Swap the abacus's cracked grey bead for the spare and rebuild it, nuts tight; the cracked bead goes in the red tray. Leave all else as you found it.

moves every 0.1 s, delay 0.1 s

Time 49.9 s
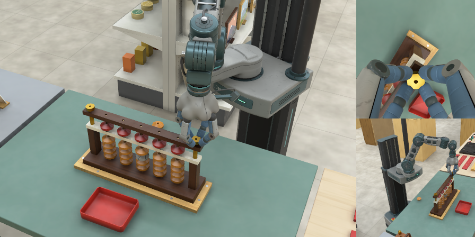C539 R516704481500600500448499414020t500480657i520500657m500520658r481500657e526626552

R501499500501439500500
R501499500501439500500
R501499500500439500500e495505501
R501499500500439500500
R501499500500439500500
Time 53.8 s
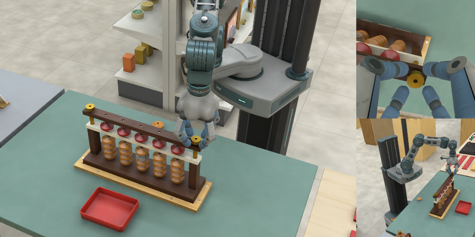C539 R516703481500600500546500411038t500472657i528500657m500529658r472500657e525627552

R500500500500560499500
R500500500500560500500
R500500500500561500500
R499499501500561500500
R500499501500561500500
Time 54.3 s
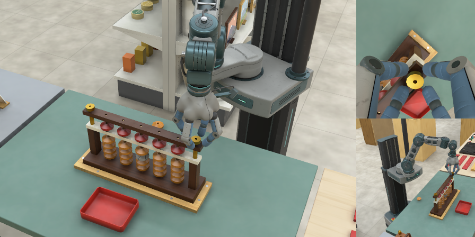C539 R516703481500600500441500419038t500472657i528500657m500529658r472500657e525626552

R501500500500561500500
R500500500500561500500
R499500500500561500500e501500500
R500500500500561500500
R500500500500561500500
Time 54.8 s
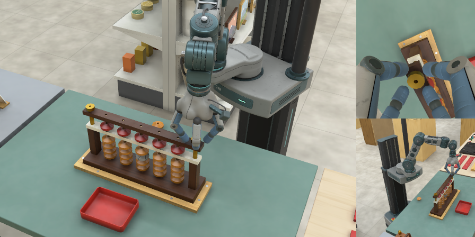C539 R516703481500600500402500518038t500472657i528500657m500529658r472500657e527625551

R501500500500560500500
R500500500500560500500
R500500500500561501500
R500500500500557501500
R500500500500536500500
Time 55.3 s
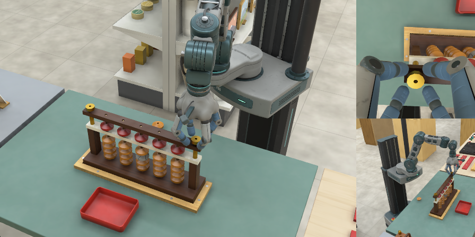C539 R516703481500600500472500596038t500472657i528500657m500529658r472500657e529624550

R500500501500514500500
hold
hold
hold
hold
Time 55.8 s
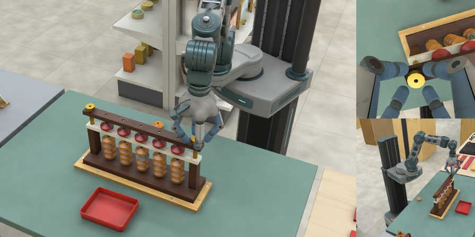C539 R516703481500600500493500600038t500472657i528500657m500529658r472500657e530623550

R499500500
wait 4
R500500500500499500500t500504500i495500500m500495500r504500500
hold
R500500500500498500500t500504500m500495500r504500500
R500500500500497500500t500504500i495500500m500495500r504500500
